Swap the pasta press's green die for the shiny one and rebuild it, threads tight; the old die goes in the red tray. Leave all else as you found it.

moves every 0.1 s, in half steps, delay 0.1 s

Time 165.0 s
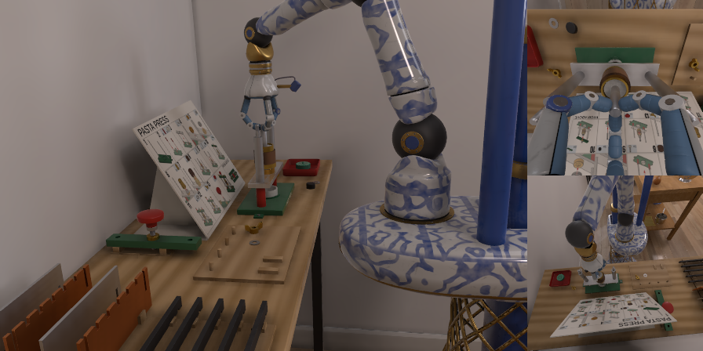C516 R495565585500600500434500425011t500487632i512507632m489507632e553479534

R500536500
R502532501
R500520500
R500506500
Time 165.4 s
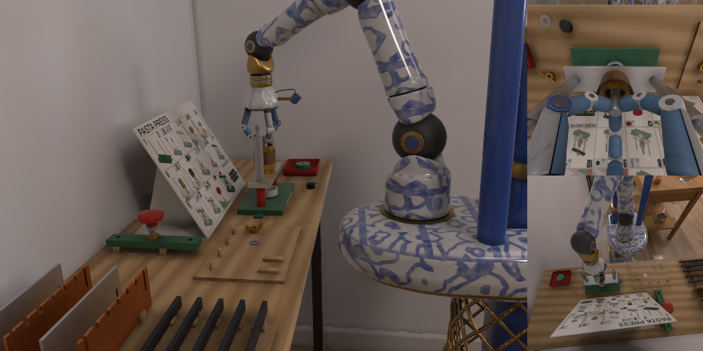C516 R495573585500600500434500425011t500487632i512507632m489507632e551480536

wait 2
R500504500t500504498i493496496m506496496
Rt500499500i499500500m501500500
Ri501500500m499500500
Rt500498500i502501500m499501500
Rt500498500i502501500m498501500
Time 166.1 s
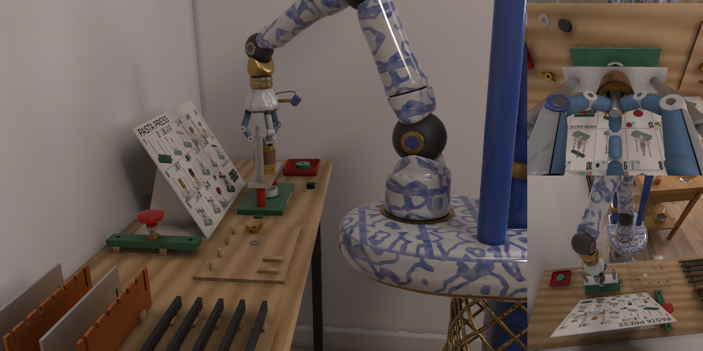C516 R495573585500600500434500425013t500485632i513507632m488507632e551480536

Rt500497500i502502500m498502500
Rt500493500i506504500m493504500
Rt500494500i504503500m494503500
Rt500496501i503502501
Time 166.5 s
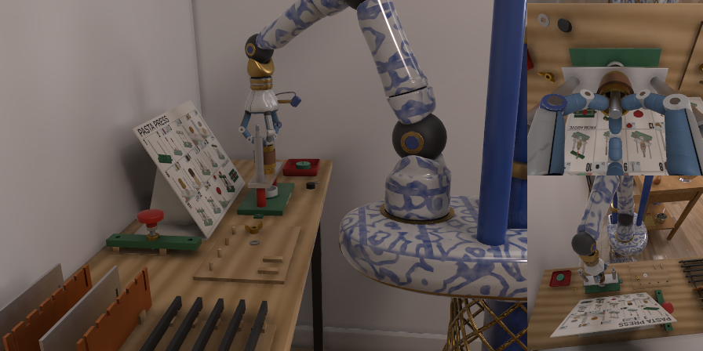C516 R495574585500600500434500425022t500480632i517510632m484510632e551480536

Rm498501501
R500488500
R500468500
R512456499500504500500i501500500
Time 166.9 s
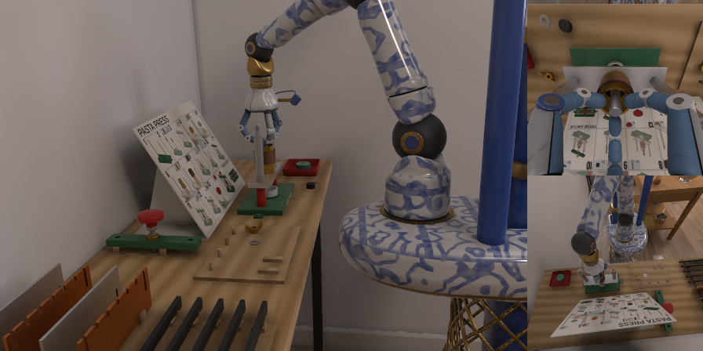C516 R495572585500600500434500425028t500478633i519511633m481511633e551480536

R531460501500510500500
R556472505500516500500t500499500i501501500m499500500
R582488507500524500500
R594502520500530500500i501501500m499501500
